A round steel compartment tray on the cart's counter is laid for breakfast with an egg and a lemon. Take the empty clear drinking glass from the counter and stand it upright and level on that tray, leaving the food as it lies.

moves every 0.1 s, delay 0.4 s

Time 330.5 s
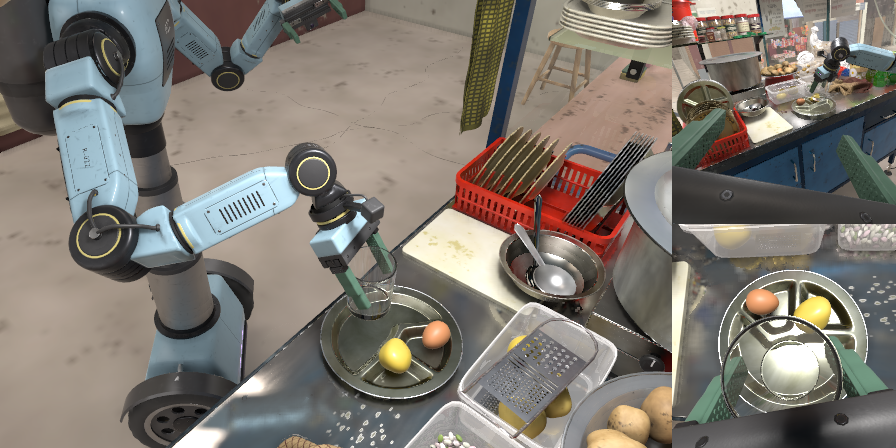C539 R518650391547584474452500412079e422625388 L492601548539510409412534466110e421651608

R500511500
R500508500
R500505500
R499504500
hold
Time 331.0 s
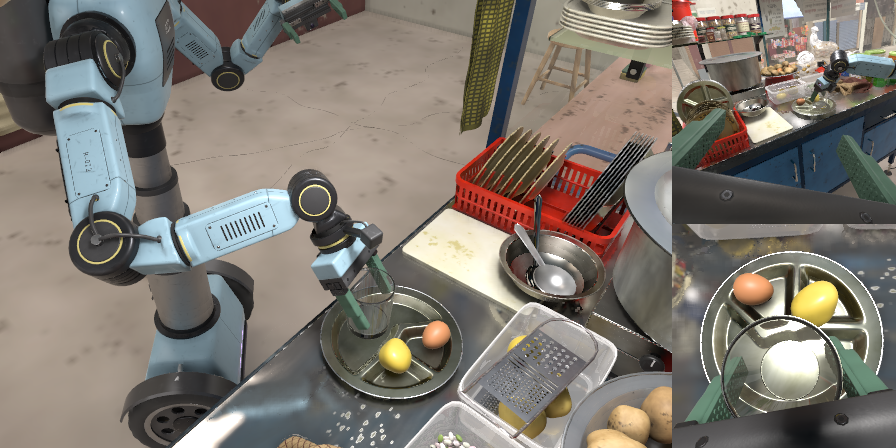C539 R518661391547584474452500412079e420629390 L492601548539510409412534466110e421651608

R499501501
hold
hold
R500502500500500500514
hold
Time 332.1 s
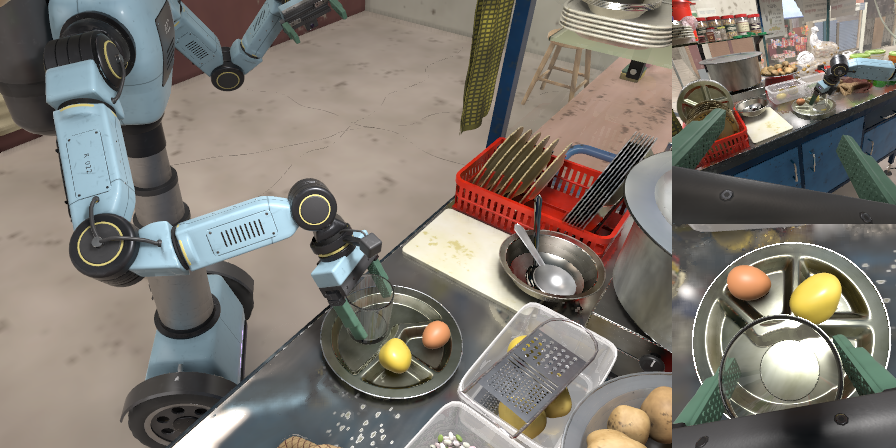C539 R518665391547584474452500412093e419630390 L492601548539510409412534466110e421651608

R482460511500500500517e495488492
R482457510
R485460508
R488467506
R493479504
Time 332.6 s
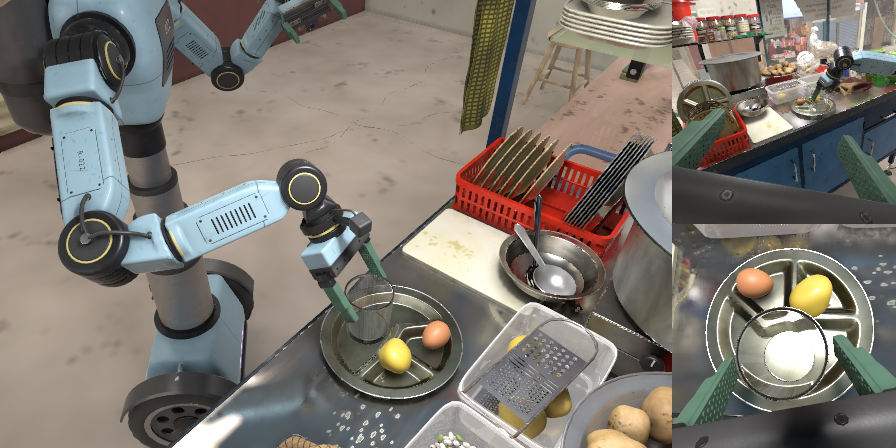C539 R513655394547584474452500412093e417626388 L492601548539510409412534466110e421650608

R497491502
hold
hold
hold
hold
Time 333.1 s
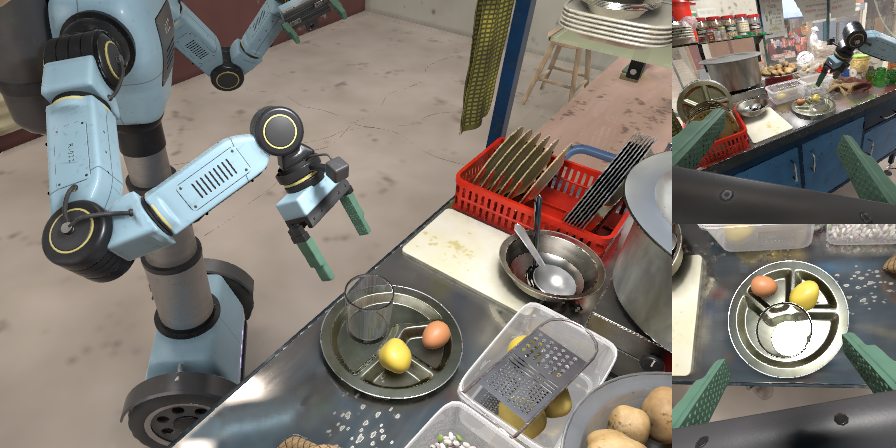C539 R506636398547584474452500412110e417620384 L492601548539510409412534466110e421650608

hold
hold
hold
hold
hold
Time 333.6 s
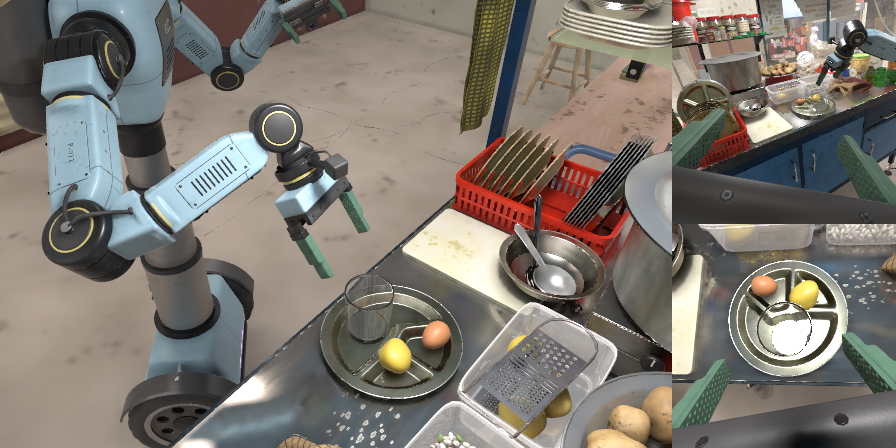C539 R505636398547584474452500412110e417619384 L492601548539510409412534466110e421650608

hold
hold
hold
hold
hold
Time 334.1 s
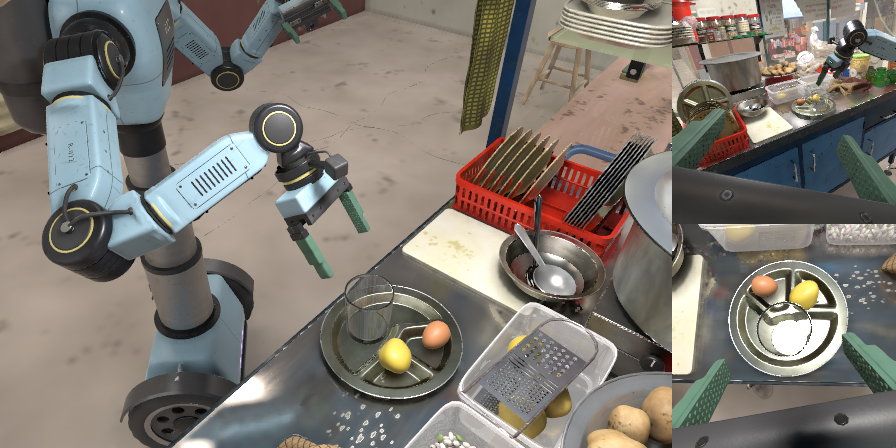C539 R505636398547584474452500412110e417619384 L492601548539510409412534466110e421650608

done
